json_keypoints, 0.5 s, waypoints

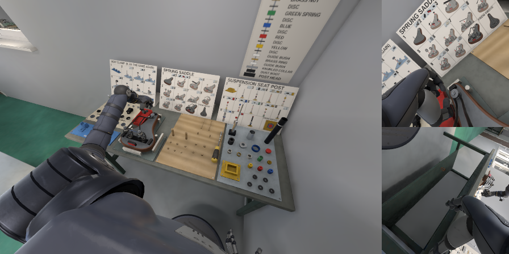R 229 -164 702, 95 -2 -30, -5 98 -22, 96, tips 15 -12 123, 21 106 124, 4 106 125, -13 107 122, -28 104 102. L 500 591 908, 1 1 -100, -99 -13 -1, 7, tips 17 -31 107, 18 -63 108, 7 -43 74, -10 -40 66, -21 -40 59. Head 32 49. Camera 117 41 1450, 56 35 -75, 52 -85 0
{"right": {"points": [115.0, -161.1, 738.0, 232.2, -220.1, 714.9, 226.8, -107.0, 689.7], "thumb": [15.0, -12.1, 123.1], "index": [21.1, 105.7, 124.2], "middle": [4.0, 106.3, 125.3], "ring": [-12.5, 106.7, 121.6], "little": [-28.1, 104.4, 102.2]}, "left": {"points": [498.8, 590.7, 1028.3, 486.1, 589.7, 908.2, 513.2, 593.3, 908.4], "thumb": [17.0, -30.9, 106.7], "index": [17.6, -63.2, 108.2], "middle": [6.7, -43.3, 73.9], "ring": [-9.8, -40.2, 66.0], "little": [-21.1, -39.5, 59.4]}, "head": [0.551, 0.849]}

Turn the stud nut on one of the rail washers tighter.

{"right": {"points": [114.7, -161.1, 738.1, 232.0, -220.1, 715.0, 226.6, -107.0, 689.8], "thumb": [14.9, -12.0, 123.1], "ring": [-12.6, 106.7, 121.6]}, "left": {"points": [367.1, 521.6, 1066.3, 353.2, 519.0, 946.4, 380.2, 524.9, 946.3], "thumb": [17.2, -31.0, 106.8], "index": [17.5, -63.1, 108.1], "middle": [6.7, -43.4, 74.1], "ring": [-9.9, -40.1, 65.4], "little": [-20.9, -39.5, 59.5]}}
